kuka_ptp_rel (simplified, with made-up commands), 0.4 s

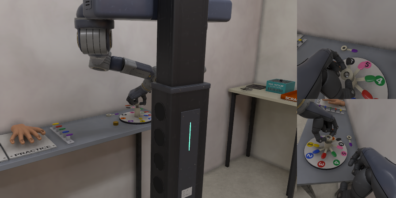R joints 44 58 -47 44 78 -102 -72, 505 -318 835, -32 11 -94, 34 94 0, 26, tips 16 19 107, 16 75 107, 6 44 74, -10 41 66, -21 39 60. L joints -29 69 -99 59 -140 95 -25, 446 -162 799, 27 -21 -94, -62 -78 0, 14, tips 17 -26 107, 17 -66 108, 6 -44 64, -10 -42 58, -22 -41 52. Torso joints 557. Base. Camera -789 551 1213, 81 -52 -26, -54 -84 1

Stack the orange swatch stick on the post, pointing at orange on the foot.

R: GRIP(25.9)
L: PTP_REL {A1 -0.77, A2 -1.15, A3 -0.58, A4 -1.92, A5 -0.39, A6 -1.61, A7 0.32}
L: GRIP(0.0)
L: SET_middle({middle_x 0.0, middle_y 0.0, middle_z 0.9})
